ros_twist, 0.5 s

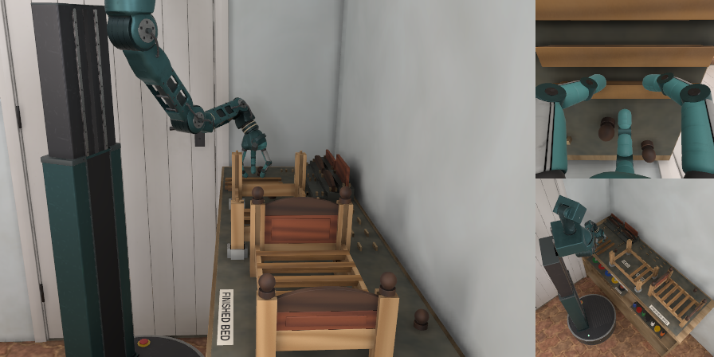R 268 450 50, 1 0 -100, -99 14 -1, 51, tips 0 -34 152, 29 17 152, -29 17 152. Base. Camera 863 -1206 580, -30 91 -30, 95 32 2

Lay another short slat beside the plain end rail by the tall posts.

twist: {linear: {x: -0.003, y: 0.000, z: -0.045}, angular: {x: 0.01, y: 0.01, z: 0.00}}
gripper: {position: 0.034}
thumb: {thumb_x: 0.000, thumb_y: 0.020, thumb_z: 0.000}
index: {index_x: -0.016, index_y: -0.008, index_z: 0.000}
middle: {middle_x: 0.015, middle_y: -0.008, middle_z: 0.000}
cmd_vel: {linear: {x: 0.000, y: 0.000}, angular: {z: 0.000}}
